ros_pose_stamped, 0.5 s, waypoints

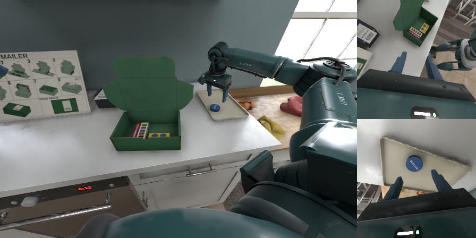R 468 -482 996, 3 -26 -97, 98 20 -2, 75. L 511 166 1210, -8 -64 -76, -99 13 -1, 50. Base. Head -31 40. Camera 103 -43 1296, 66 -39 -64, -51 -86 0
right_pose: {position: {x: 0.4677, y: -0.4821, z: 0.9956}, orientation: {x: 0.626, y: 0.769, z: -0.091, w: 0.095}}
right_gripper: {position: 0.0747}
left_pose: {position: {x: 0.5110, y: 0.1656, z: 1.2097}, orientation: {x: 0.618, y: -0.706, z: 0.231, w: 0.257}}
left_gripper: {position: 0.0502}
base: {forward: 0.0000, left: 0.0000, turn_left: 0.000}
head: {pan: -0.533, tilt: 0.696}

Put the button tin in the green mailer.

right_pose: {position: {x: 0.4631, y: -0.4826, z: 0.9355}, orientation: {x: 0.626, y: 0.768, z: -0.090, w: 0.098}}
left_pose: {position: {x: 0.5109, y: 0.1655, z: 1.2097}, orientation: {x: 0.618, y: -0.706, z: 0.231, w: 0.257}}
base: {forward: 0.0000, left: -0.0001, turn_left: 0.000}
